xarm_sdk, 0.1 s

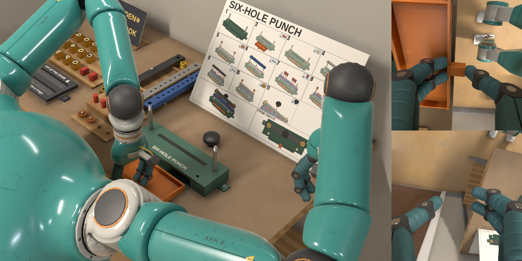R 381 -413 213, 0 0 -100, -25 97 0, 40, tips 0 -29 146, 12 28 146, -12 28 146. L 274 -2 28, 2 2 -100, -100 -2 -2, 21, tips 0 19 145, 12 -19 146, -12 -19 146. Base. Camera -252 -721 909, 55 54 -64, 71 -71 1
right.set_servo_cartesian([381.4, -412.8, 212.8, 180.0, 0.1, -165.4])
right.set_gripper_position(270)
right.move_thumb(0.0, -29.0, 145.6)
right.move_index(11.5, 28.1, 146.5)
right.move_middle(-11.5, 28.2, 146.5)
left.set_servo_cartesian([274.0, -1.5, 27.7, -178.9, 1.3, -88.9])
left.set_gripper_position(140)
left.move_thumb(0.0, 18.9, 144.9)
left.move_index(11.5, -18.9, 146.4)
left.move_middle(-11.5, -19.0, 146.4)
base.move(0.0, 0.0, 0.0)

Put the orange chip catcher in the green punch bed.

right.set_servo_cartesian([381.4, -413.2, 212.9, 180.0, 0.1, -165.4])
right.set_gripper_position(272)
right.move_thumb(0.0, -29.3, 145.7)
right.move_index(11.5, 28.4, 146.8)
right.move_middle(-11.5, 28.4, 146.7)
left.set_servo_cartesian([276.0, -1.9, 27.7, -178.8, 1.3, -88.9])
left.set_gripper_position(41)
left.move_thumb(0.0, 3.7, 139.5)
left.move_index(11.5, -7.4, 142.7)
left.move_middle(-11.5, -7.4, 142.7)
base.move(-0.1, 0.1, 0.0)
